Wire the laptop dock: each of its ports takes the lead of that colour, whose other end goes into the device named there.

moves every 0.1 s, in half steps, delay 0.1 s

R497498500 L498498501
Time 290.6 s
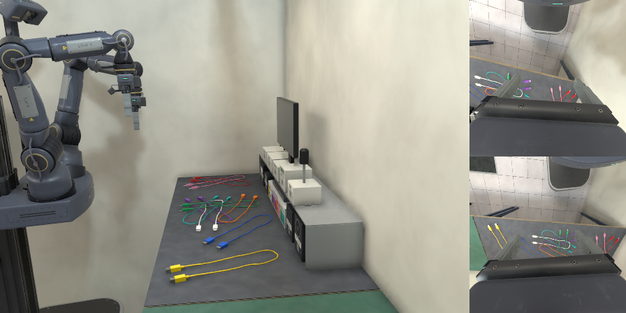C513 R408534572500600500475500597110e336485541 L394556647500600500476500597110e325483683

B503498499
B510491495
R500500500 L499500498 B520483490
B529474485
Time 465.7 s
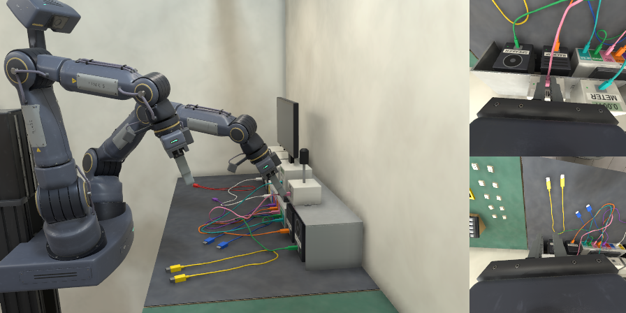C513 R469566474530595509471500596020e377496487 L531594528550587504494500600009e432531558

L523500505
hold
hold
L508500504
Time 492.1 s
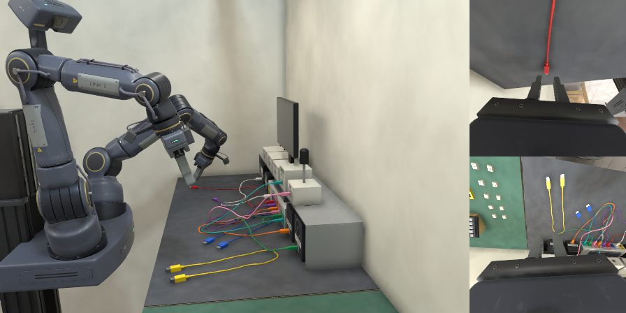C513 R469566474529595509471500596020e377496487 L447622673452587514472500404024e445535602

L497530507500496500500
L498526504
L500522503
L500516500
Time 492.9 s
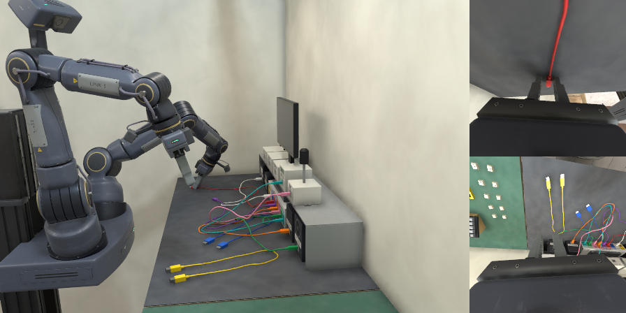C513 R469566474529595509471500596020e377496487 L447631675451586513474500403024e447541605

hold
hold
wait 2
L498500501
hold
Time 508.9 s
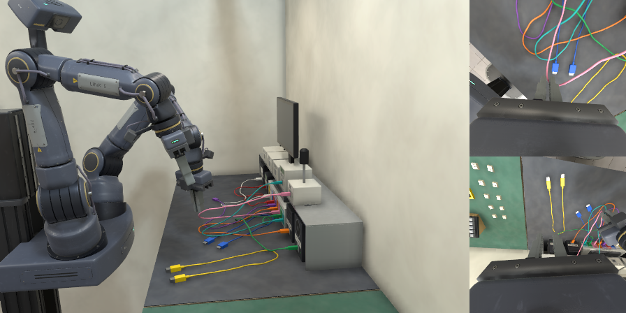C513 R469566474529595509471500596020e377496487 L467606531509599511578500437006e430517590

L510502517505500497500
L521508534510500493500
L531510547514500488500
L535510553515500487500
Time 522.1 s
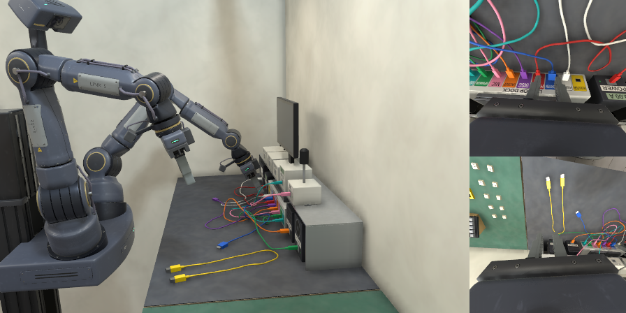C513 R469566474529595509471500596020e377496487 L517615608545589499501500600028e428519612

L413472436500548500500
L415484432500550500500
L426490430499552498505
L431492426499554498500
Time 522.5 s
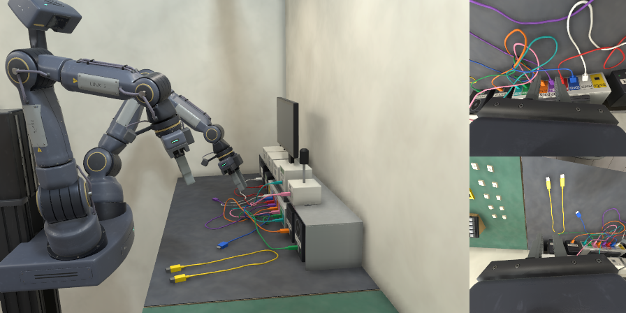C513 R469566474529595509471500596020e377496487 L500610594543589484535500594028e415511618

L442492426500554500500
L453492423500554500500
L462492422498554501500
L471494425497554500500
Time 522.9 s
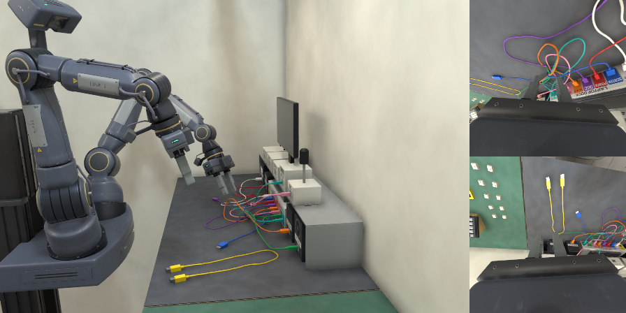C513 R469566474529595509471500596020e377496487 L490609580536588470565500576033e410511624

L477494423497556500500
L484494426497556500500
L490494426500554500500
L494496426499554498500
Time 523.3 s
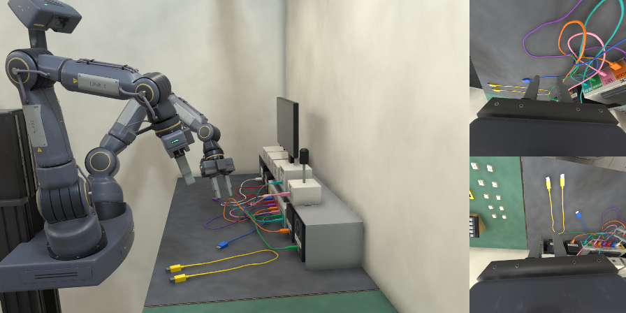C513 R469566474529595509471500596020e377496487 L485607565522588457589500546033e416515626

L496496425497554500500
L497498426497554500500
L498498428500554500500
L499498425500554500500
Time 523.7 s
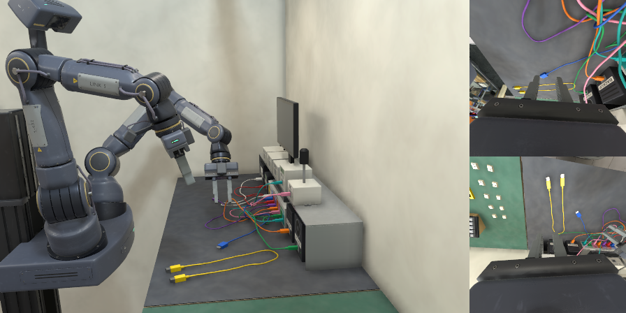C513 R469566474529595509471500596020e377496487 L484607549504587451600500508033e428523624

L497498426497552500500
L494500426497550500500
L492504427498548501500
L490510424500548500500
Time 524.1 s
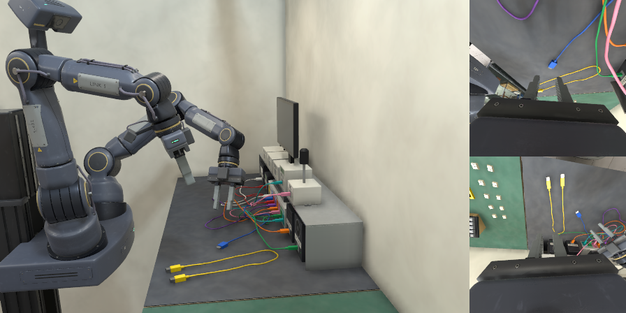C513 R469566474529595509471500596020e377496487 L484607532483587454594500466033e440532614

L496530439499542498500
L506554467497534500500
L513562494498522501500
L507552500
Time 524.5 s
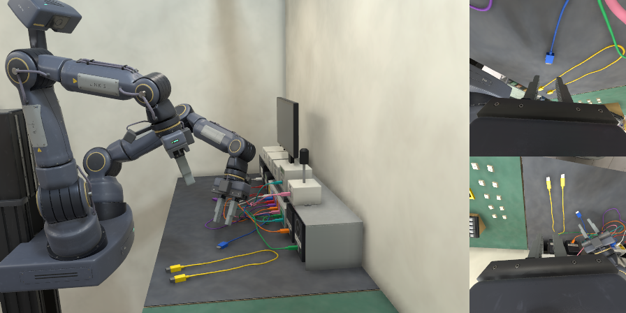C513 R469566474529595509471500596020e377496487 L484613522471587459582500442033e449543601

L501534502
hold
L498502501
hold
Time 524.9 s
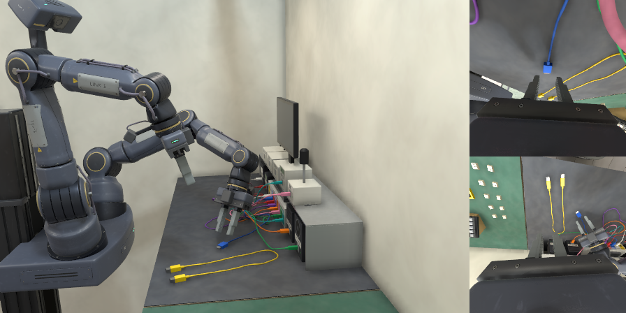C513 R469566474529595509471500596020e377496487 L485621521469586460579500439033e452549600

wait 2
L497510502
L497520502500502500500
L497530502500504500500
L497528502
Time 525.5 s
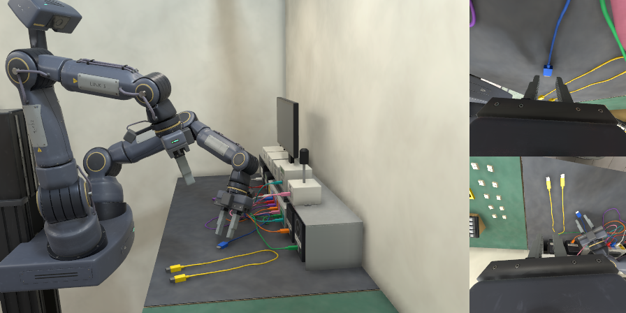C513 R469566474529595509471500596020e377496487 L485624521468586461579501438033e452550599

L497526502
L496522501
L497516500
L498510501
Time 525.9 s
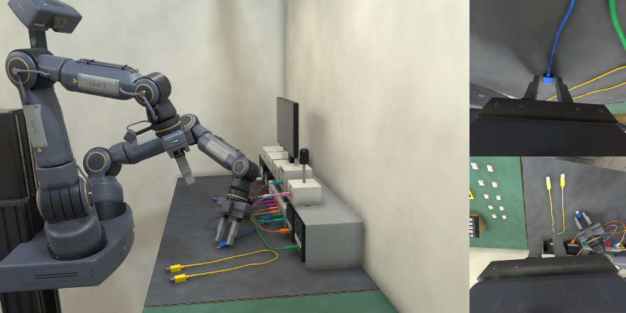C513 R469566474529595509471500596020e377496487 L484630522468586461578500437033e453553599

hold
L498500501
L498500501502500499467
hold
hold
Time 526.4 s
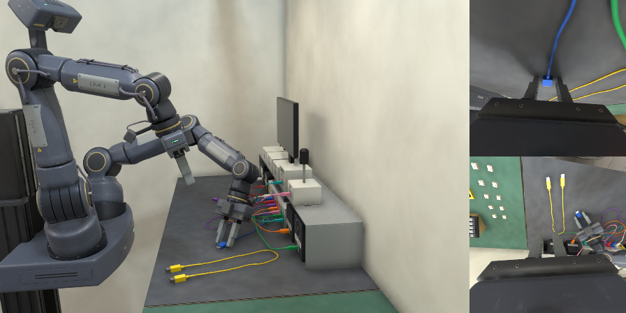C513 R469566474529595509471500596020e377496487 L485631522468587461578500437033e453553599

hold
hold
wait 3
L497476502
L496450505
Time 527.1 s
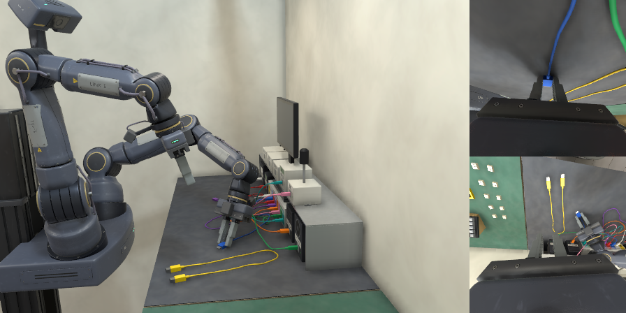C513 R469566474529595509471500596020e377496487 L485631522469587461578500438019e453553599

L496420508499490498500
L493408517498478501500
L487416534498464501500
L483438549498452501500
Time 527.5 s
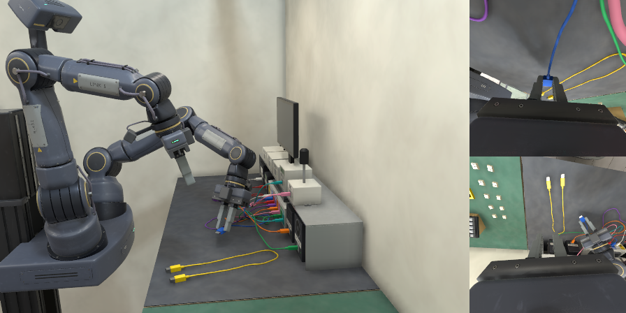C513 R469566474529595509471500596020e377496487 L484617523472587459583500444019e449544603

L481460560500446500500
L484472568500444500500
L488478570500444500500
L492480569498444501500
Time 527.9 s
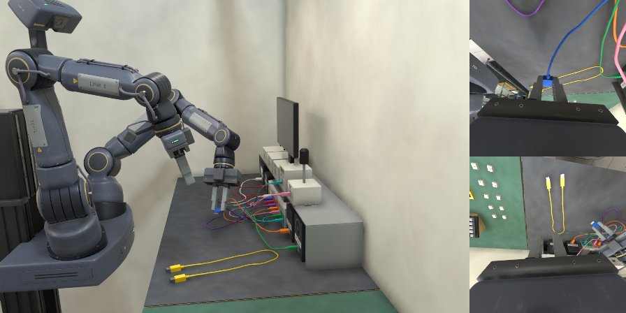C513 R469566474529595509471500596020e377496487 L481607535489587451598500478019e436529617

L496482567498442501500
L498482570500442500500
L500482569500442500500
L504480568500440500500
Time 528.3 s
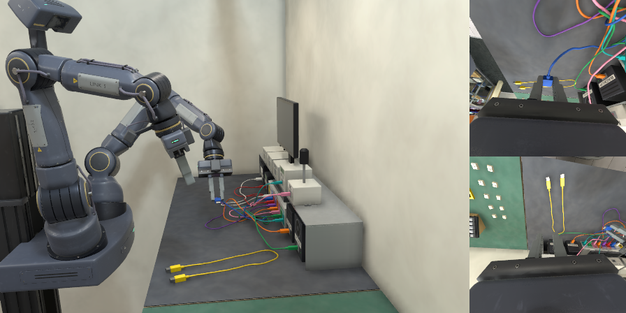C513 R469566474529595509471500596020e377496487 L480603549510586450598500519019e421518624

L508482567501442502500
L513482567501442502500
L520482567500442500500
L525484566499442498500
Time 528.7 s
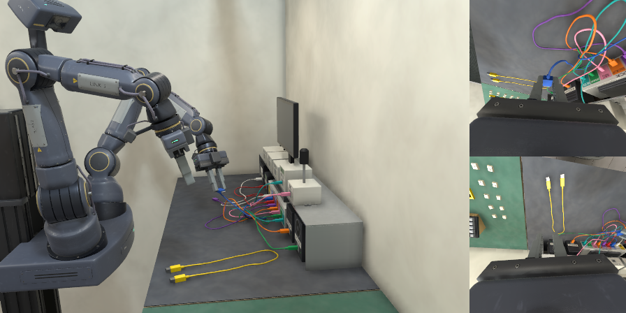C513 R469566474529595509471500596020e377496487 L482600564529586458581501559019e408509624

L533484565500442500500
L542484563500440500500
L550484557502442499500
L558486554502444499500
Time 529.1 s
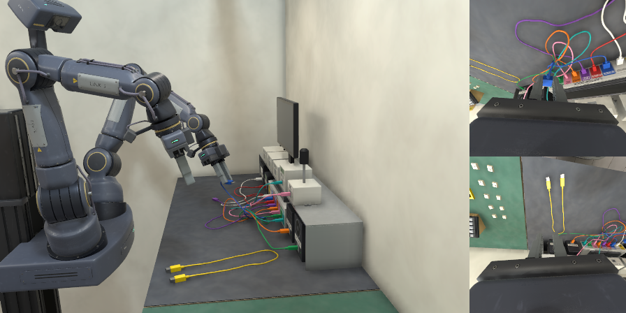C513 R469566474529595509471500596020e377496487 L489597577544586474549501587019e402505620

L566490549502444499500
L572492542500446500500
L576492535500450500500
L573494527499458498500
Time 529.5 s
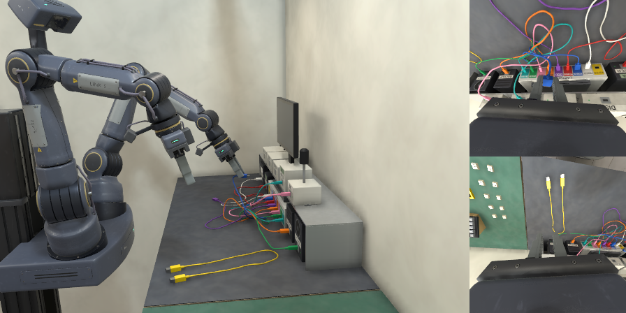C513 R469566474529595509471500596020e377496487 L503595587551586493512501599019e408505611

L560496516500476497500
L549498510
L533498506
L522498504
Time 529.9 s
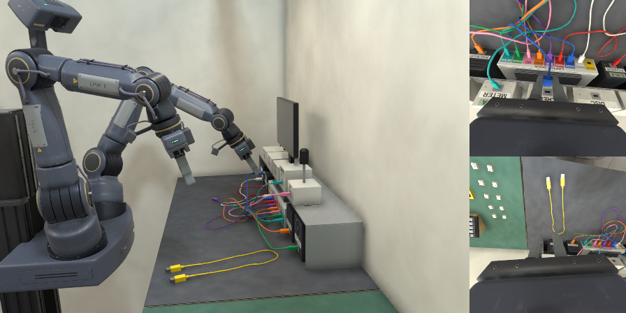C513 R469566474529595509471500596020e377496487 L517594591551586503492501600019e417509604

L513498501
L507498500
L503498500
L503498500
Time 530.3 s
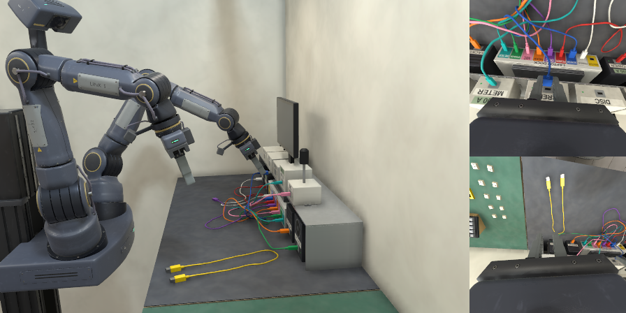C513 R469566474529595509471500596020e377496487 L520594592552586503493501600019e420511604

hold
hold
L498498501
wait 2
L508500504
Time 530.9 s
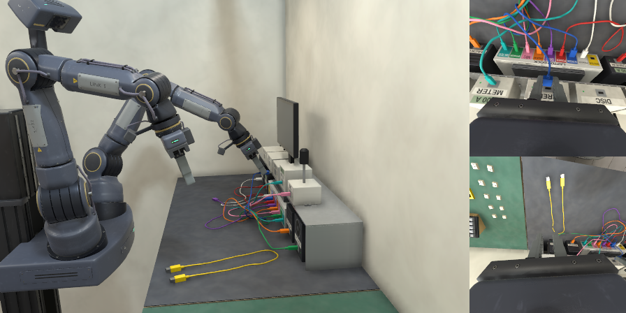C513 R469566474529595509471500596020e377496487 L521594592552586503493501600019e421511604

L517502510
L519502509
L515498504
L513498501
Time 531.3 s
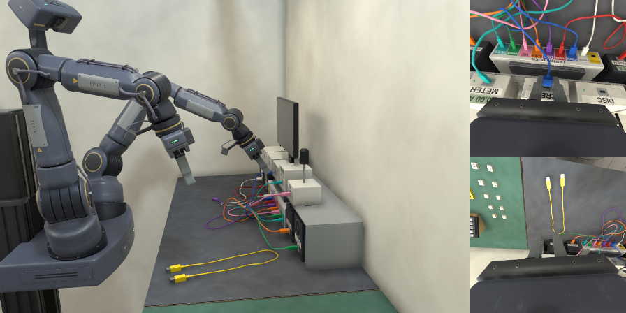C513 R469566474529595509471500596020e377496487 L524594593551586503492501600019e423513604

L514498502
L517498503
L521498502
L524500503
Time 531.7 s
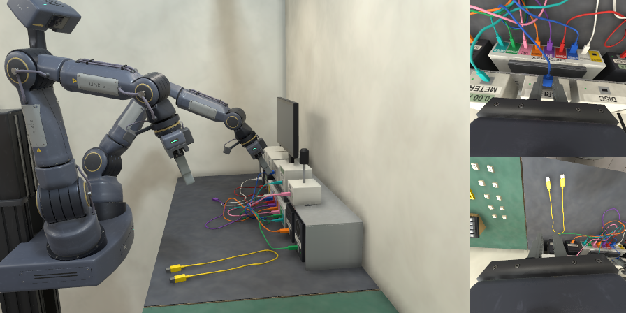C513 R469566474530595509471500596020e377496487 L526594593550586503493501600019e425514604

L524500503
L522500504
hold
L522500504
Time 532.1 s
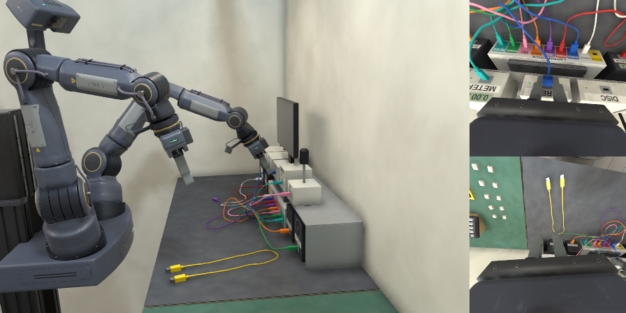C513 R468566474530595509471500596020e377496487 L527594593549587503492501600019e426515604

hold
L520500503
L510500503
L498500501
L496500501
hold
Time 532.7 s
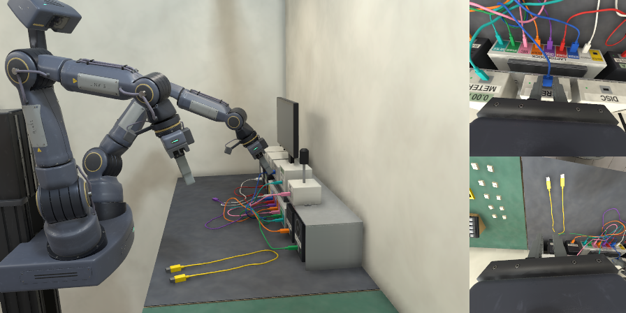C513 R469566474529595509471500596020e377496487 L527594593551586503492501600019e425515604

hold
L497498500500500500510
L497498500500500500509
hold
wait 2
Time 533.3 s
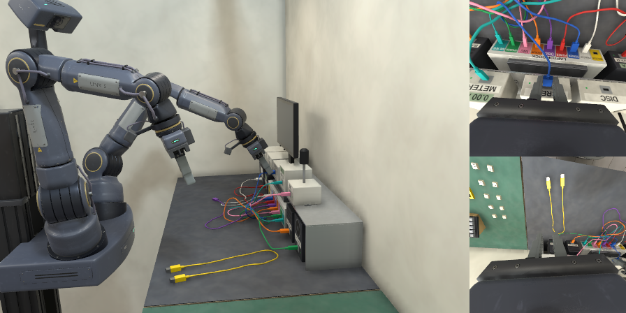C513 R469566474529595509471500596020e377496487 L527594593552586503492501600023e425514604

hold
L494498499
L477492495
L455486485500502500500
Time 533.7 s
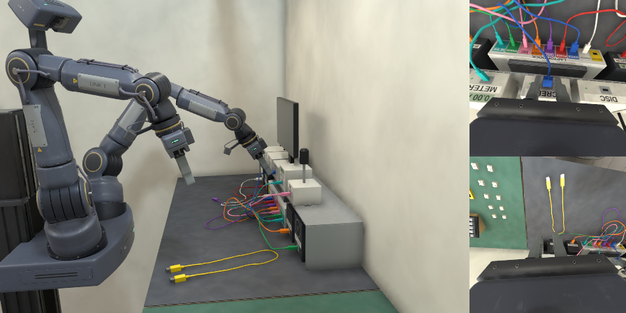C513 R469566474529595509471500596020e377496487 L526594593551586503492501600028e425514604

L436484465500512500500
L426488444500526500500
L428496433500540500500
L435502429500548500500
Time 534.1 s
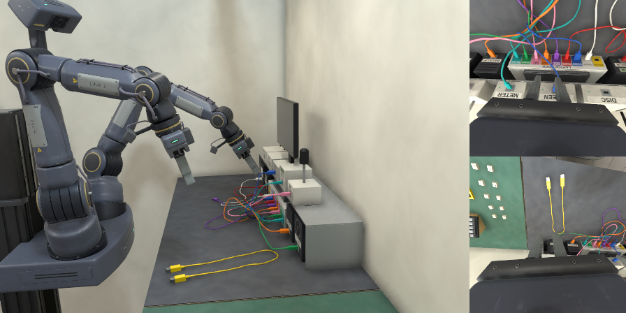C513 R469566474529595509471500596020e377496487 L513592584552586497505501600028e416508605

L445508429501552502500
L449510428501554502500
L452512429498556501500
L455510429498556501500
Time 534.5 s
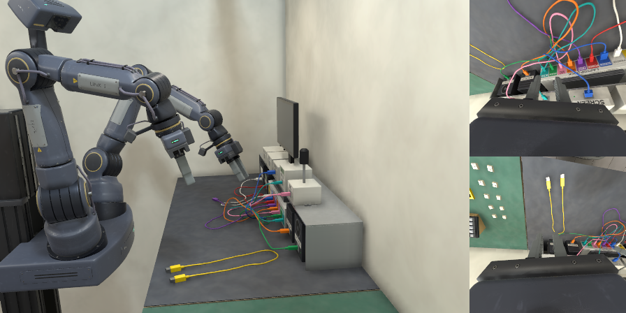C513 R469566474529595509471500596020e377496487 L503593571547586481537500593028e411507611

L456510431500558500500
L458512434500558500500
L459514436500558500500
L461514434500560500500
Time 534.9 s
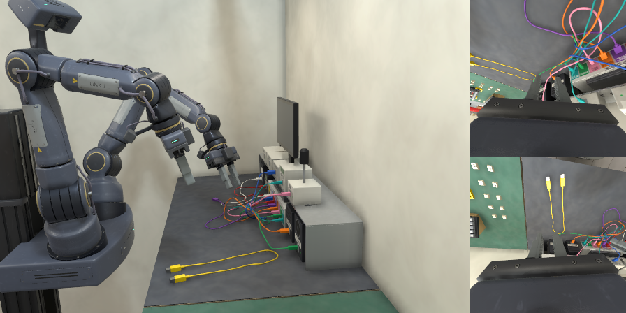C513 R469566474529595509471500596020e377496487 L493596555534586462575500566028e414510616

L461514434500560500500
L461516437500560500500e550540511
L462516439500558500500
L463514441500558500500
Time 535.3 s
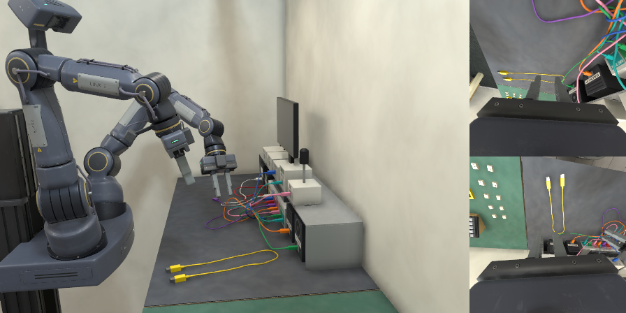C513 R469566474529595509471500596020e377496487 L485600542514586451596500529028e423517619

L463514441500558500500
L462516439500558500500
L463516441500556500500
L461516442500558500500
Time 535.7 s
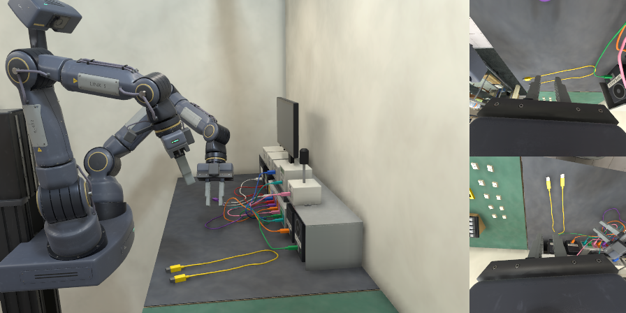C513 R469566474529595509471500596020e377496487 L478603529493586450599500487028e433525616

L461516442500558500500
L461518442500556500500
L461518437500558500500
L462520439500556500500
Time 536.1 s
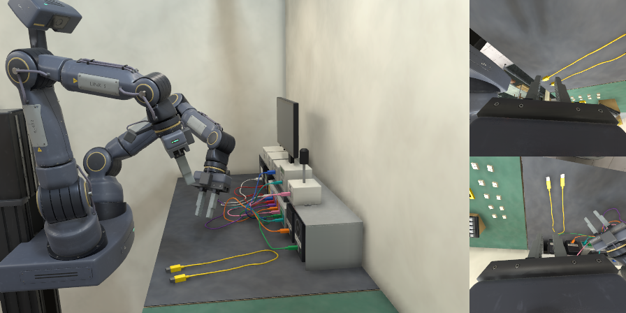C513 R469566474529595509471500596020e377496487 L470607517473586457585501448028e443534607

L461520437500556500500
L461522437499554498500
L460526433499552498500
L462528432499548498500
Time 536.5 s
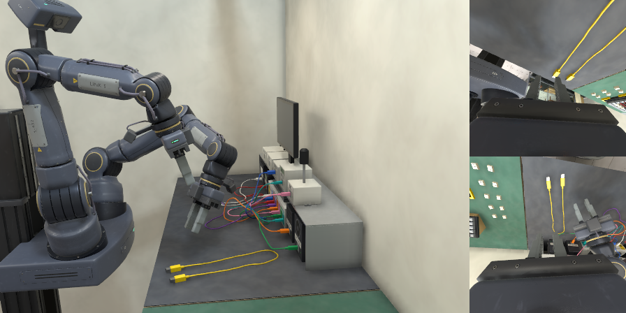C513 R469566474529595509471500596020e377496487 L462612503459586471558500418028e449543590

L461530434500542500500
L467532443500530500500
L477530457500516500500
L485528472
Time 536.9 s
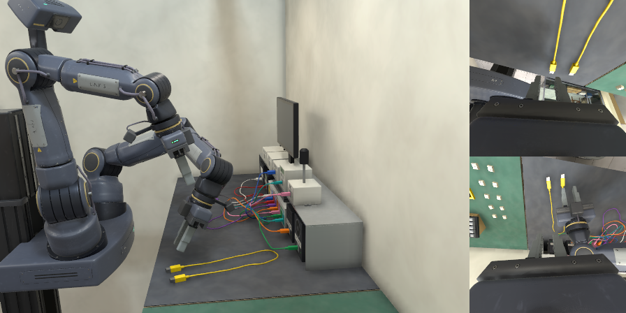C513 R469566474529595509471500596020e377496487 L455618490452586483534500406028e450552571

L491516487
hold
L498498501
hold
hold
